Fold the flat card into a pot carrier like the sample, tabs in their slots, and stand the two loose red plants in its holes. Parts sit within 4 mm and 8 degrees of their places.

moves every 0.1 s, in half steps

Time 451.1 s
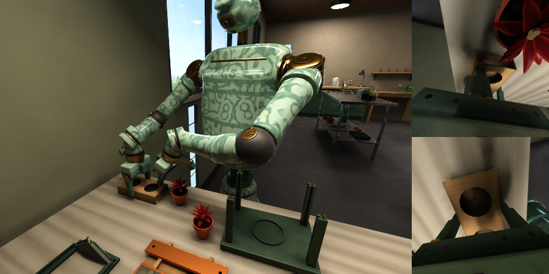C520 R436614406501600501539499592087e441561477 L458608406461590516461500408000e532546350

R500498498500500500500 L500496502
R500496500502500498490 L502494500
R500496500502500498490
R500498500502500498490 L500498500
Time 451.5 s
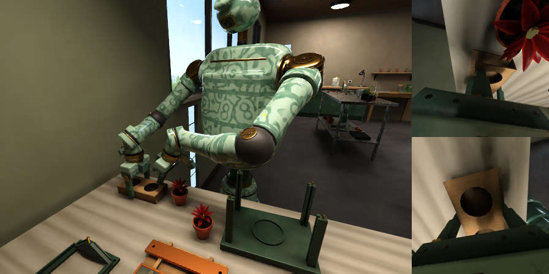C520 R436614405501600502539498592084e440561477 L458607406461591516461500408000e532545349

hold
R502502500498500502500 L500502500
R502504500493500503500 L500506500
R502506502 L502508500
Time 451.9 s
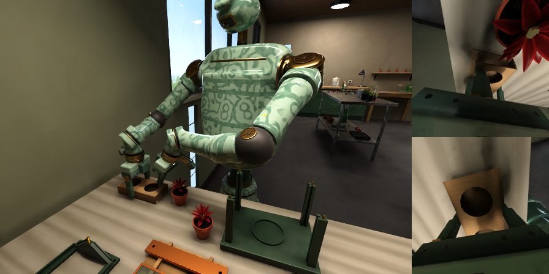C520 R436614405500600501539499592084e441561478 L458608406461591516461500408000e532545350

R500508502 L502508502
R500510502 L502512500
R500512500 L502514500
hold
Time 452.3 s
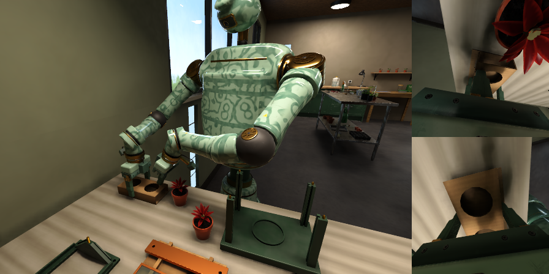C520 R436615405500600500539500592084e441561477 L458608406460590516461500408000e532546350

hold
hold
R500506502500500500510e507508503
R500502502 L500510500
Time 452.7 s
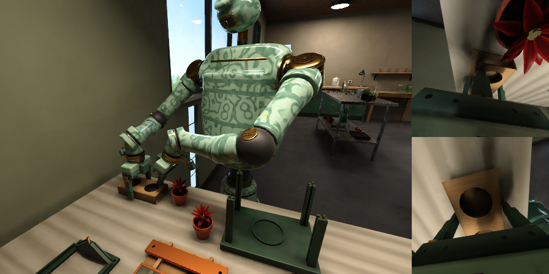C520 R436615406500600500539499592094e441562478 L458608406460590517461500408000e532546350

hold
R500496500 L502508500
R500496500
R500498500500500500491 L502506502
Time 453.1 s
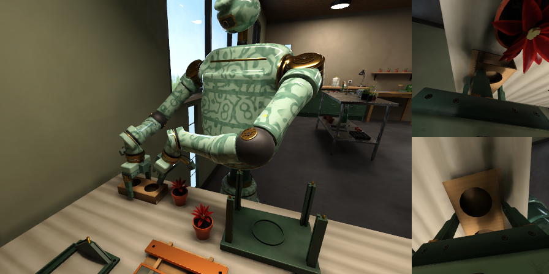C520 R436615406500600500539500592093e441562478 L458608406460590516461500408000e532546350

hold
L502504500
R500498500
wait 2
L500502500
R500500500 L500504500
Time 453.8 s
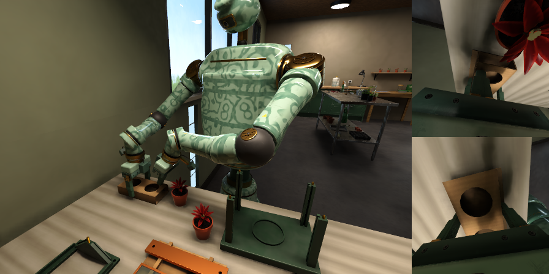C520 R436615406500600500539500592086e441562478 L458608406461591517461500408000e532546350

R500502500500500500495 L500508500
R500504500 L500510500
R500506500500500500490 L500512500
R500508500500500500490
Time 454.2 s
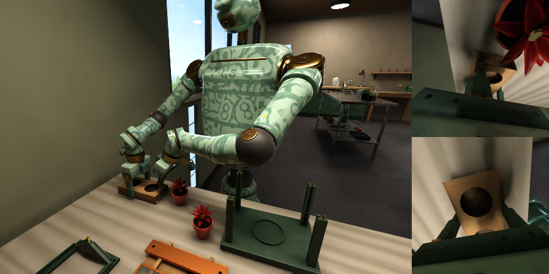C520 R436615406500600500539500592085e442562478 L458609406460590517461500408000e532546350

R500508500500500500490
hold
hold
hold
R498500500
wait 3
R500500500
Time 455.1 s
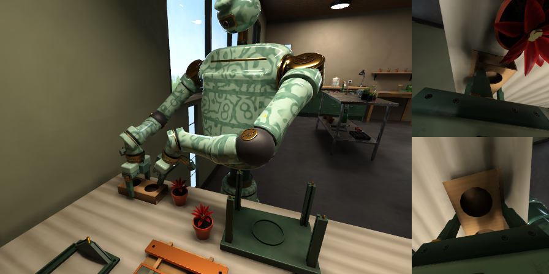C520 R436615406500600500539500592085e441562478 L458609406461590517461500408000e532546350

hold
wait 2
R500500500500500500519 L516480493
R500496500 L526452483500500498540
R500474500 L511434455498500498540
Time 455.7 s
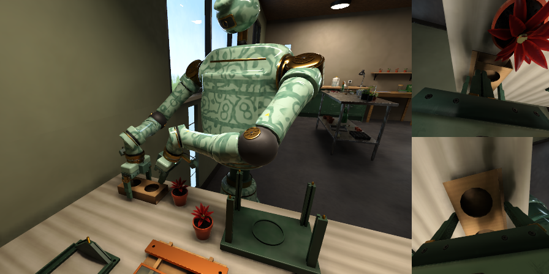C520 R436615406500600500539500592102e441562478 L460606405461591516461500408002e534544346

R502450502500498500500 L489436431497500495540
R505438505495490505500 L471440417497500493520
R513442509489480512496 L463444416500500492500
R522462514484466521500 L457444416498500491500
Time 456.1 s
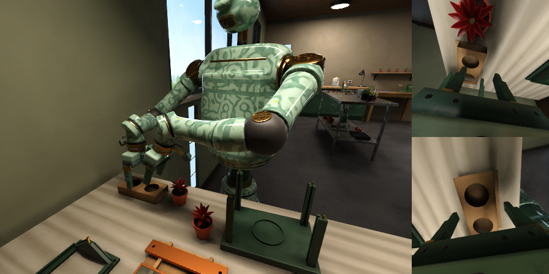C520 R437603406496600496532505595099e437558481 L456592388465593515461500408060e534533340

R531484520480454529500 L452446419496500491500
R534496523477450532500 L443450426494500489500
R535500521475448532500 L434452428494500487540
R535500519475448532500 L429454433493500484540
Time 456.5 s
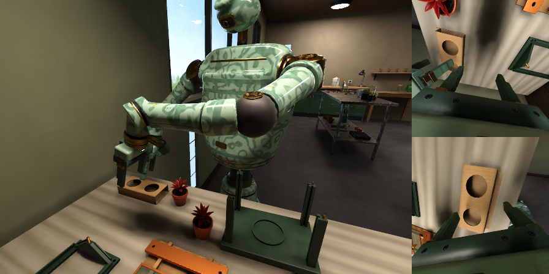C520 R443601410480595479499522598100e440560494 L445582373472595512461500408074e526523343

R537498517475448532500 L434460442493500484515
R539498512475448532500 L458474465494500491500
R541498508473448534500
R542496502473448534500
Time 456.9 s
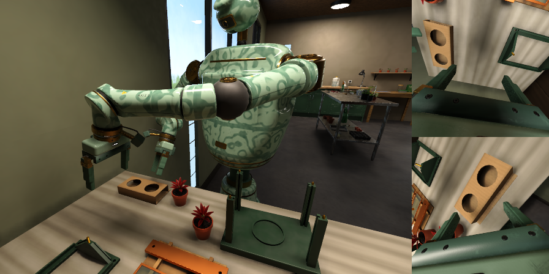C520 R451601413471581449451533581100e442557509 L434576363481598508461500408104e516518353

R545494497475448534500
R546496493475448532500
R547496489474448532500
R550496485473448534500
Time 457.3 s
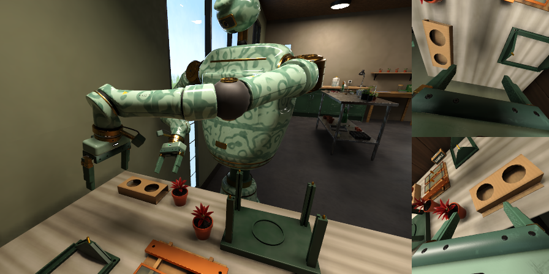C520 R461600412477563426418528549100e443553517 L434576362481598508461500408104e516518352

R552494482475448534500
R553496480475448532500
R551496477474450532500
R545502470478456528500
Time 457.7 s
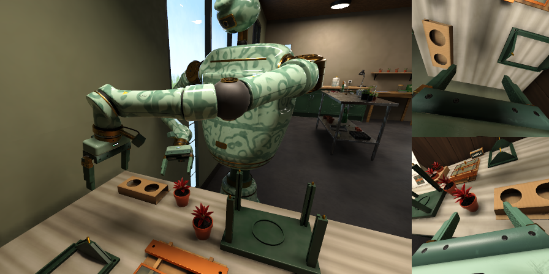C520 R472599408495545411401510510100e443553518 L434576362481598508461500408104e516518352

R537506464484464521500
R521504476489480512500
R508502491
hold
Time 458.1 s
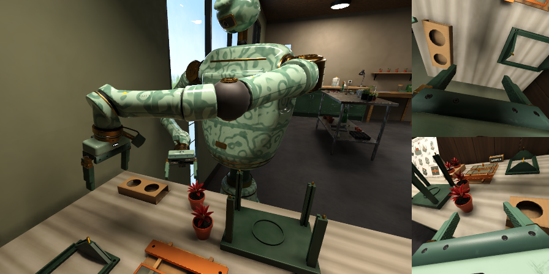C520 R478601403506538408400500493100e443555514 L434576362481598508461500408104e516518352

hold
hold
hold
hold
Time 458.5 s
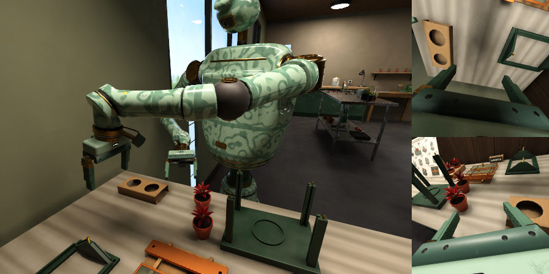C520 R478601403506538408400500494100e443555514 L434576362481598508461500408104e516518352

R547494491500488500500
R587492480500478500500
R587496470500480500500
R563504467500486500500
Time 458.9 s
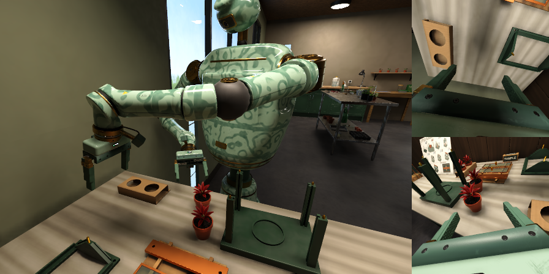C520 R491600399516538409402500483100e443559507 L434576362481598508461500408104e516518352

R535504478500492500500
hold
hold
hold
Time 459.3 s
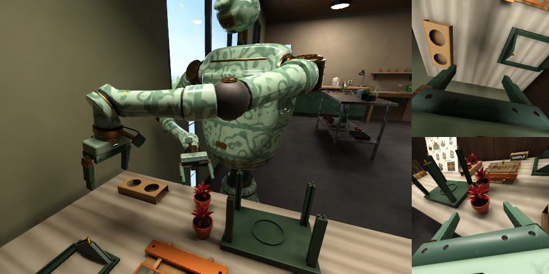C520 R495600396519538409402500479100e444561503 L434576363481598508461500408104e516518352

hold
R507510477500500500490
R513520454
R515524442
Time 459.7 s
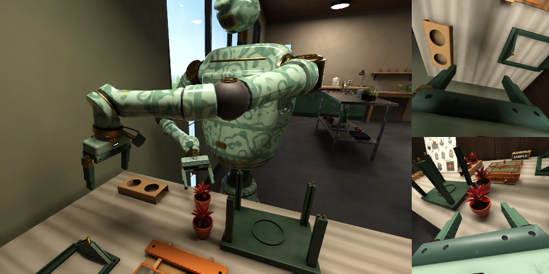C520 R497603390519537409402500479090e445564498 L434576363481598508461500408104e516518352

R513522443
R511518453
R508514467
R505508483
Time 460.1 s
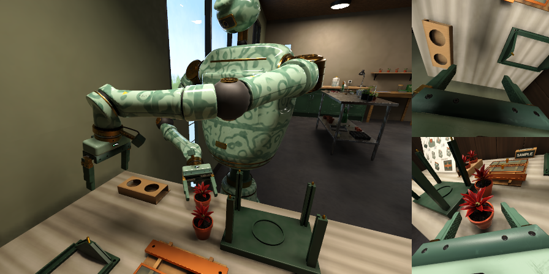C520 R499607380519537409402500479090e448568488 L434576362481598508461500408104e516518352

hold
hold
hold
R501502494
R504506491500500500462
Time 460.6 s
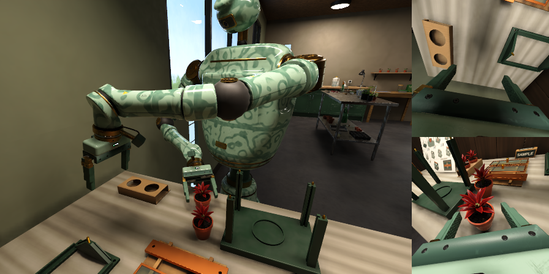C520 R499607379519538409402500479089e449568487 L434576363481598508461500408104e516518352

R503504493
hold
R500500500
hold
hold
